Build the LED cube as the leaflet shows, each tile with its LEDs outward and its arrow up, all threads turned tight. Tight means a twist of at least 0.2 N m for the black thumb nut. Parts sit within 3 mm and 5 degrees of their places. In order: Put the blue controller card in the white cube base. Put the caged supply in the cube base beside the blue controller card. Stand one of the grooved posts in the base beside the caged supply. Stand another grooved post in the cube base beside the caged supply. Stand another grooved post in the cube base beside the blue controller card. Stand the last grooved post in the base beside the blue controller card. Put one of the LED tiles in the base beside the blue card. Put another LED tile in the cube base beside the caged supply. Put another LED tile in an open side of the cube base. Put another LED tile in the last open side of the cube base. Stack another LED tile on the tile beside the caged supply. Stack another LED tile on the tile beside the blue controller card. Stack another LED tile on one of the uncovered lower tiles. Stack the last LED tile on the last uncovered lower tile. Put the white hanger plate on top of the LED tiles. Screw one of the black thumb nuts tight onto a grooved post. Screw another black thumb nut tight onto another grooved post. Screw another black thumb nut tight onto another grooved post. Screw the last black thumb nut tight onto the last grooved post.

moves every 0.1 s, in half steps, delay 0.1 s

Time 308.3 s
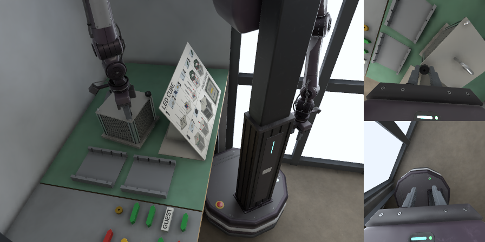C546 R625785487500600500538500407040e623643510 L437681436500600500477500597025e441535439

hold
L500500500
L500504500
L502506501
L502506501
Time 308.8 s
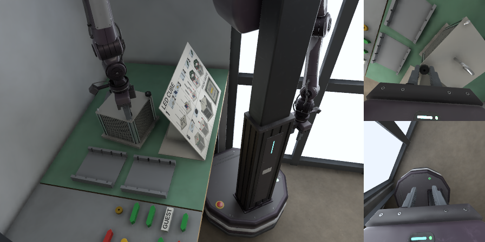C546 R625785487500600500538500407040e623643510 L437681437500600500477500597025e441536439

L502506501
L502508501
L501508498
L501508498
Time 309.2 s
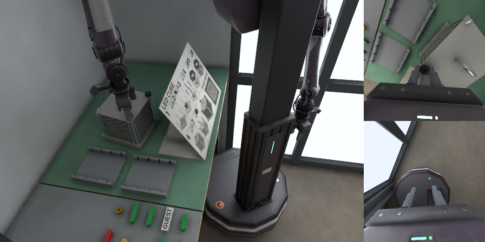C546 R625785487500600500538500407040e623643510 L437683437500600500477500597025e440538439

L503508500
L503508500
L502504501
L503498500
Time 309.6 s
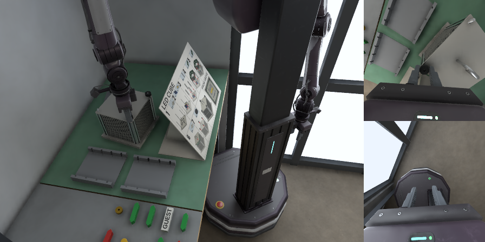C546 R625785487500600500538500407040e623643510 L437685437500600500477500597025e440540438

hold
hold
hold
hold
hold
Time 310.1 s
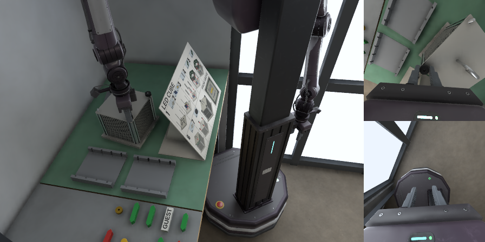C546 R625785487500600500538500407040e623643510 L437685437500600500477500597025e440540438

L502498501500546500500
L502498501500592500500
L502498501500608500500
L502498501500608500500
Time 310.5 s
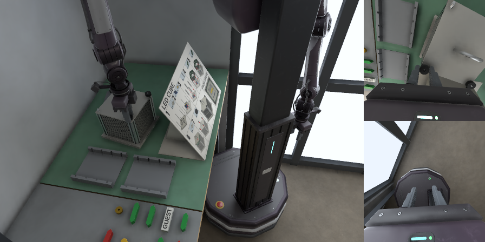C546 R625785487500600500538500407040e623643510 L437685437500600500522500598025e439540440

L502498501500610500500
L503498500500610500500
L503498500500608500500
L503498500500608500500
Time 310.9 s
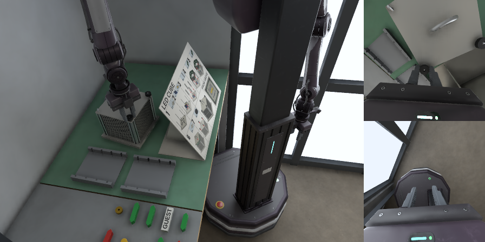C546 R625785487500600500538500407040e623643510 L437685437500600500587500549025e437540444

L503498500500610500500
L503498500500610500500
L503498500500608500500
L503498500500608500500
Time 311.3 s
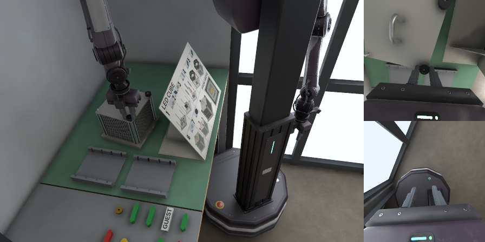C546 R625785487500600500538500407040e623643510 L437685437500600500595500467025e436540448

L503498500500608500500e492506525
L503498500500608500500
L503498500500610500500
L501498498500610500500
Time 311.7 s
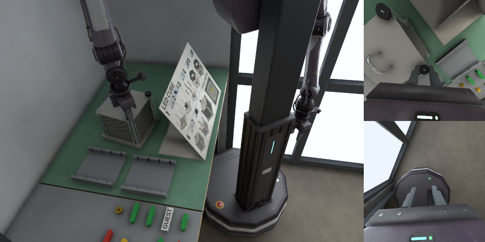C546 R625785487500600500538500407040e624643511 L437685437500600500539500408025e434541452

L501498498500608500500
L501500498500608500500
L500500500500610500500
L502500501500610500500
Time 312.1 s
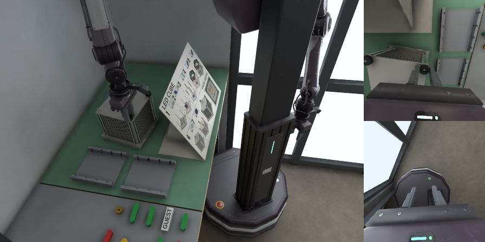C546 R625785487500600500538500407040e624643511 L437685437500600500458500409025e433543456

L502498501500608500500e494510526
L502498501500608500500
L502498501500608500500
L502498501502610501500
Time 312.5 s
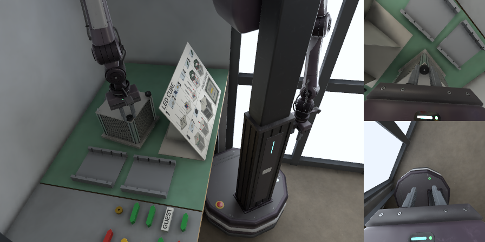C546 R624785487500600500538500407040e623643510 L437685437500600500404500471025e432544462

L502500501502610501500
L502500501500608500500e495514527
L502500501500608500500
L502500501500602500500e499504504
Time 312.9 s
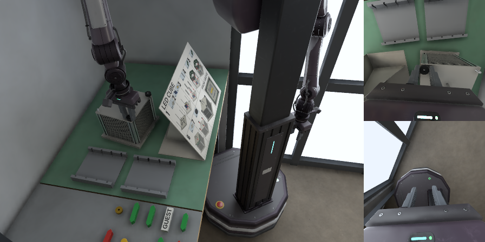C546 R625785487500600500538500407040e623643510 L437685437500600500414500551025e431547467

L502500501500564500500
hold
hold
hold
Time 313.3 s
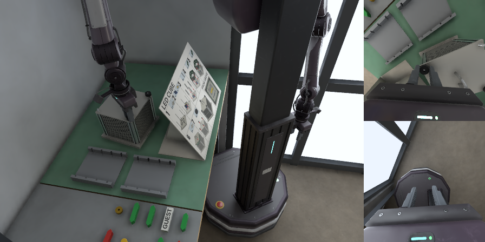C546 R625785487500600500538500407040e623643510 L437685437500600500440500580025e431547468

L503500500500500500510
L503500500500500500508
hold
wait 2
L503498500
